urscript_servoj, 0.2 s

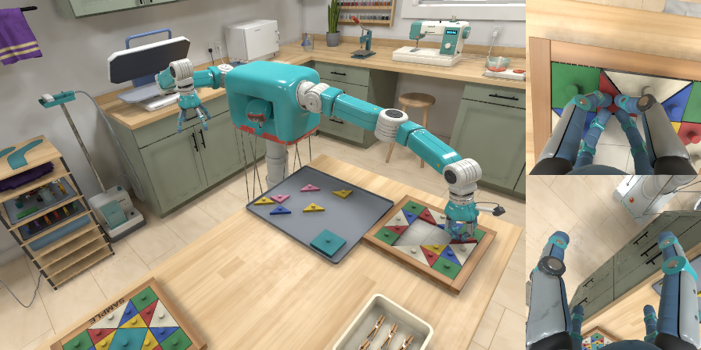R joints 95 28 -52 89 97 -112 -8, 418 -40 276, 0 0 -100, 0 100 0, 126, tips 0 -73 123, 72 0 123, 0 72 123, -72 0 123. L joints -5 83 7 33 -100 72 -9, 164 905 38, 2 23 -97, 65 73 19, 10, tips 0 11 123, 12 0 123, 0 -12 122, -11 0 122. Torso joints 492. Base. Camera 1013 979 766, -56 -61 -56, -69 72 -10
servoj([1.6563, 0.4947, -0.9099, 1.5449, 1.6970, -1.9496, -0.1374]) # right
rq_move(0) # right
set_thumb([0.000, -0.073, 0.123]) # right
set_index([0.072, 0.000, 0.123]) # right
set_middle([0.000, 0.072, 0.123]) # right
set_ring([-0.072, 0.000, 0.123]) # right
servoj([-0.0949, 1.4533, 0.1135, 0.5728, -1.7447, 1.2650, -0.1578]) # left
rq_move(235) # left
set_thumb([0.000, 0.011, 0.123]) # left
set_index([0.012, 0.000, 0.123]) # left
set_middle([0.000, -0.012, 0.122]) # left
set_ring([-0.011, 0.000, 0.122]) # left
set_torso([0.492])
set_base([0.000, 0.000, 0.0000])

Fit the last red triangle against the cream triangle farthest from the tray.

servoj([-0.0926, 1.4524, 0.1123, 0.5705, -1.7454, 1.2645, -0.1590]) # left
rq_move(237) # left
set_thumb([0.000, 0.012, 0.123]) # left
set_index([0.013, 0.000, 0.123]) # left
set_middle([0.000, -0.013, 0.122]) # left
set_ring([-0.012, 0.000, 0.122]) # left
set_base([0.000, 0.000, 0.0002])
